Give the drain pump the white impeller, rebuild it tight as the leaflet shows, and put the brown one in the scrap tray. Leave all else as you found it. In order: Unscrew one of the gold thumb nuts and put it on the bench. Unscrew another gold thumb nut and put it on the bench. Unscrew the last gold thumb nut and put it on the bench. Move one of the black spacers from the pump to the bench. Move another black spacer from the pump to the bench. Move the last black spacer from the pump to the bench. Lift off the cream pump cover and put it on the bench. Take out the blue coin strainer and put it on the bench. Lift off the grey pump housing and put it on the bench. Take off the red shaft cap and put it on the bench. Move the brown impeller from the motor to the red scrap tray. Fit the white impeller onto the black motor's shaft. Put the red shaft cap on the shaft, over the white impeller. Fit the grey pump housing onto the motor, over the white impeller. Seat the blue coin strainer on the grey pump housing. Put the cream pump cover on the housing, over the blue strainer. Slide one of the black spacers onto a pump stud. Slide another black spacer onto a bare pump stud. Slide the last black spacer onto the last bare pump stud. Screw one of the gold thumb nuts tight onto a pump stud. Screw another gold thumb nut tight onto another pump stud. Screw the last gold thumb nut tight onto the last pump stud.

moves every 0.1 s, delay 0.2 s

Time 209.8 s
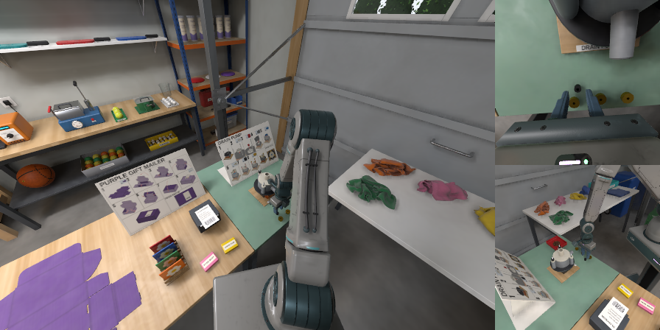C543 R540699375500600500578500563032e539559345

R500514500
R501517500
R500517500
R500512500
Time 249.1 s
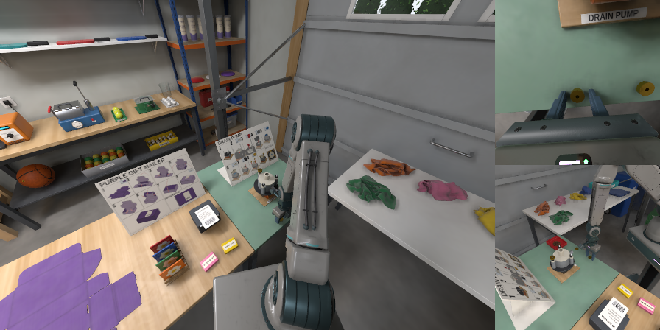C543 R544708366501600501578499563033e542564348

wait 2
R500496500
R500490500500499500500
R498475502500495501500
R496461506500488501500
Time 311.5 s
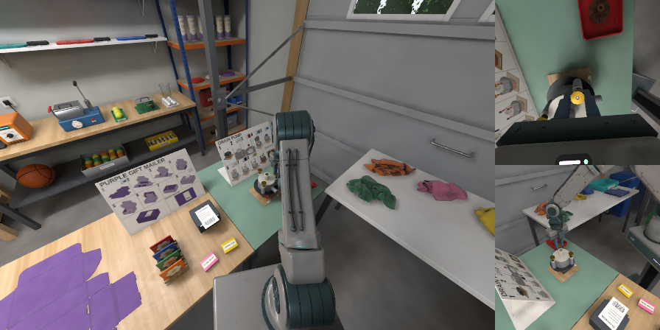C543 R541673414501600501550500413024e527560346

R500501500500532501500
R500501500500532500500
R500501500500533500500
R500501500500532500500
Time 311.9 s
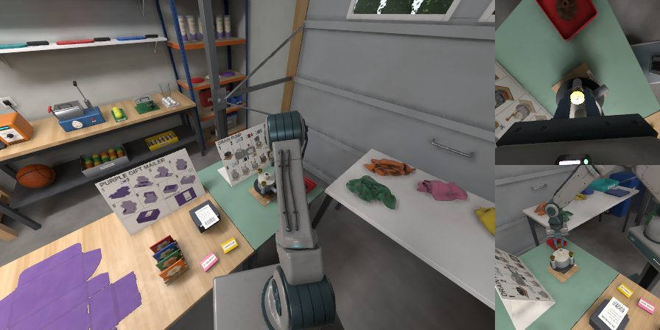C543 R541673414500600500507500400024e523561347

R500501500500525500500
R500501500501517500500
R500500500500497500500
hold
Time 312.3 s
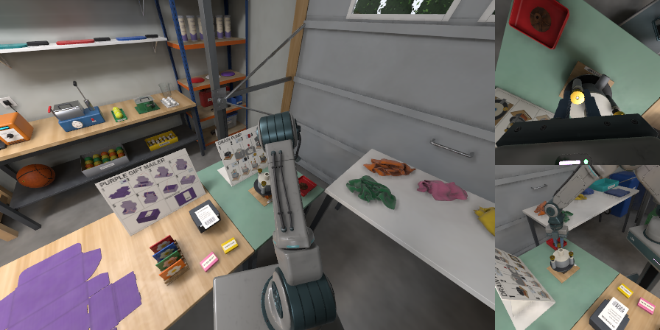C543 R541673414501600500470501405024e518562347

hold
hold
hold
R500500500500499500518
hold
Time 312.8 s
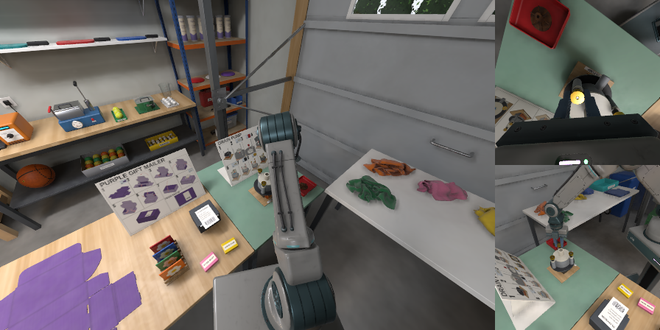C543 R541673414500600500473500404024e519562347

hold
hold
R500498500
R500492500
R500484500
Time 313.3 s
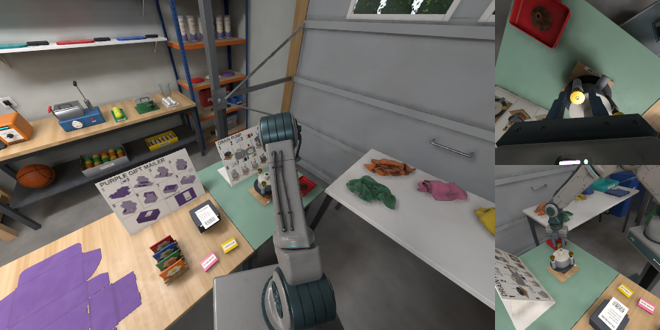C543 R541673414500600500474500404042e519562347

R501471498
R501462495500498500500
R502463491500490500500
R503470487500480500540
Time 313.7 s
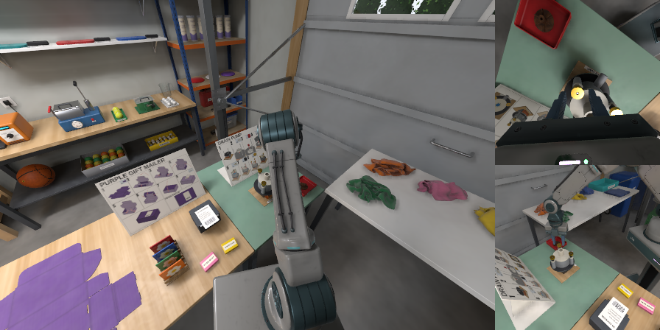C543 R541667414500600500474500403042e518559345

R504479487499466500540
R504485487499454500540
R503489486500448500528
R503489484500447500500
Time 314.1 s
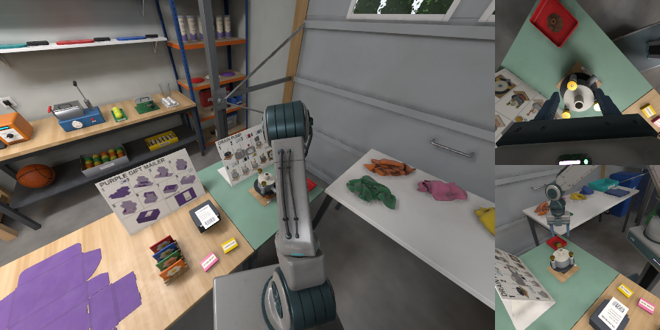C543 R542654410500600501500501400082e521551337

R504489481500447499500
R505489480500447499500
R505489480499447500500
R505489480499448500500
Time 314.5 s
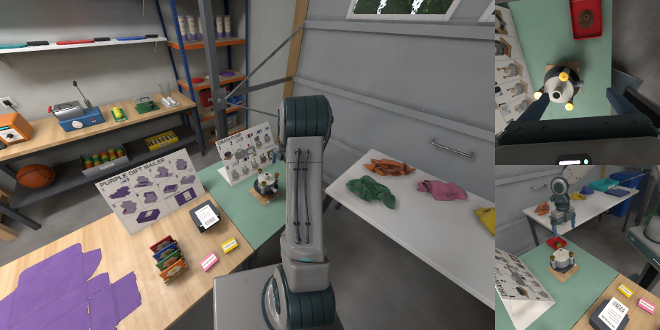C543 R543650403501600501568500426110e528545330

R505490480499448500500
R504490480500448500500
R504489481500448500500
R504490482500451500500
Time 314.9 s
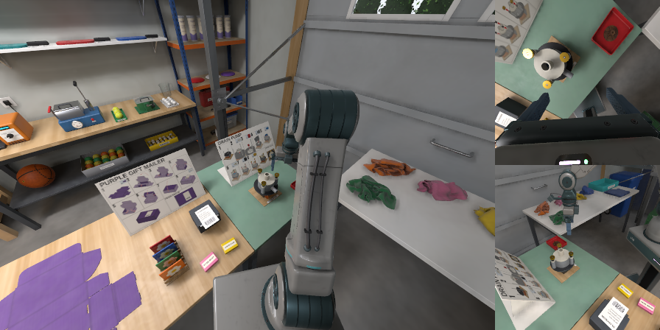C543 R545646395501600501600499491110e534539322

R503492486499463499500
R502495490499476499500
R501498495500488500500
hold
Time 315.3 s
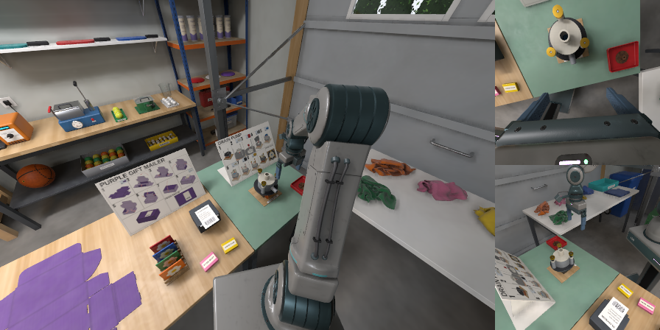C543 R547642388501600501584499554110e537535315

hold
R500500501500500500500
hold
hold
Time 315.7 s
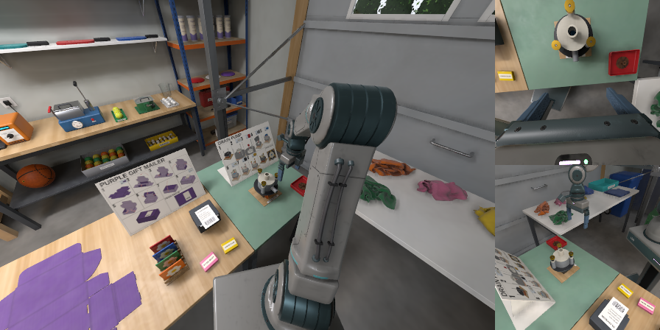C543 R547642386501600501578499563110e538535314

hold
hold
hold
hold
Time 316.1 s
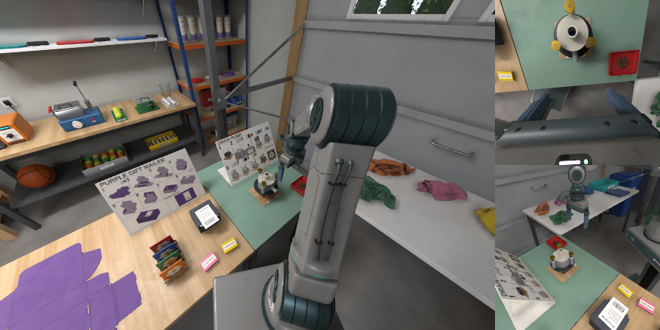C543 R547642387501600501578499563110e538535314

hold
hold
hold
hold
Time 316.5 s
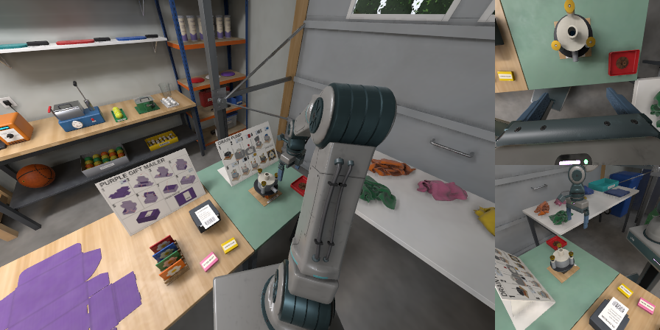C543 R547642387501600501578499563110e538535314

done
